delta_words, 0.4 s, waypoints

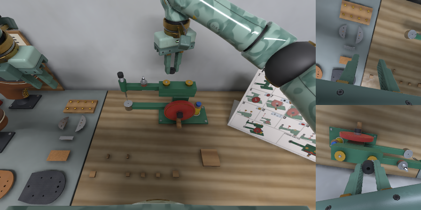R 48 293 385, 0 100 -2, -93 -1 -37, 22. L -336 282 299, 0 98 21, 100 0 0, 37. Base. Head 0 52. Camera 604, 0 79 61, 100 0 0

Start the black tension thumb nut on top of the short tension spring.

R left 83 away 19 tipaway 1 ccw 33 tipleft 1 close 10 L right 0 B500500500
